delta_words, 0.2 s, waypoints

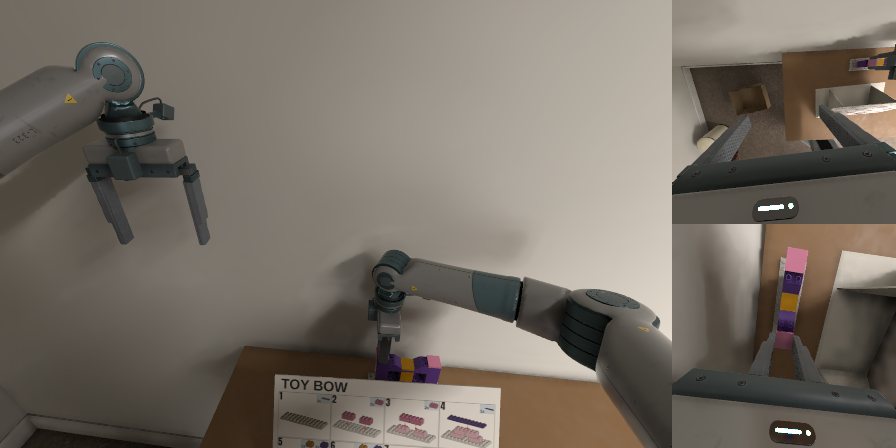R 119 665 504, 0 100 0, -9 0 -100, 31. L -303 290 456, 0 100 0, 100 0 -2, 128. Base. Camera 1568, 0 50 86, 100 0 0

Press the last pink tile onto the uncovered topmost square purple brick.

R down 6 tipaway 0 close 10 L right 0 B500500500
